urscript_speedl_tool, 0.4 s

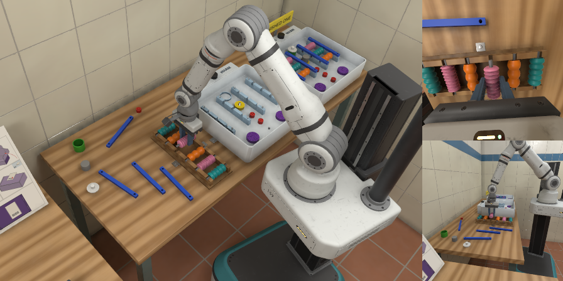R -12 1191 1052, 0 100 0, -70 0 71, 30. Base. Camera 1255, 5 75 66, 100 -7 0

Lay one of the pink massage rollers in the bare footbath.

speedl(in_tool([-0.162, 0.021, -0.130, 0.00, 0.00, 0.00]), a=5)
rq_move(255)
set_base([0.000, 0.000, 0.000])
